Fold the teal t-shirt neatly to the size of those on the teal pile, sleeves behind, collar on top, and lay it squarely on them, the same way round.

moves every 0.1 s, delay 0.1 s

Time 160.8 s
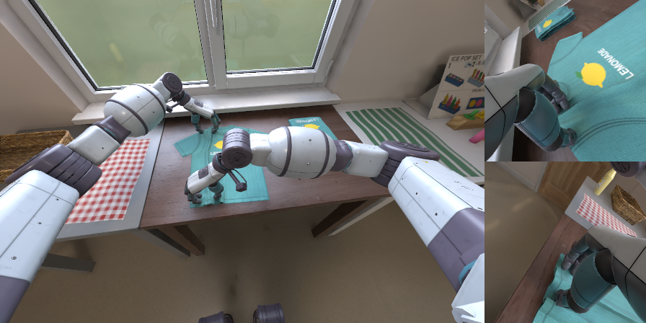C552 R468636315500600500401500486042t521527653i530590654m506589654e607589317 L455636406500600500401500486042t521473653i530412655m506411654e393580302 E492552

Rt500501500i500497500m500498500 Lt500497500i500501500m499500500
Rt501506500i500498500m500498500 L499504500t501491499i500505500m500502500
Rt501517498i500492499m500495499 Lt501483497i500510499m501505499
Rt502526494i500487497m500493498 Lt502477494i500514497m501507498
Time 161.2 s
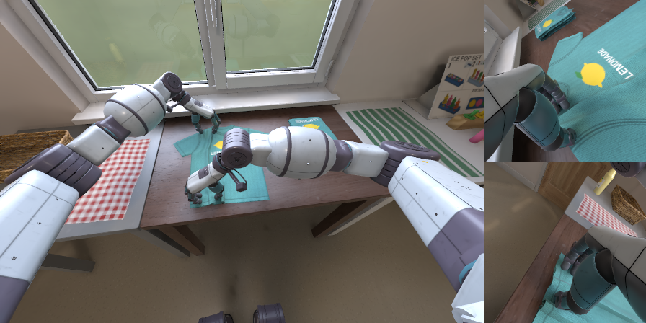C552 R468636315500600500401500486042t521527653i530589654m506589654e607588317 L455636406500600500401500486037t521470653i530413655m505411654e393580302 E492552

Rt503527493i499484496m500491498 L499505501t501484496m500506499
Rt502514496i499490498 Lt500496499i500504499
Rt500500501i500498500m500497500 Lt499505502i500498501m500500501
R500502500t499493504i500503502m500500502 Lt499507503
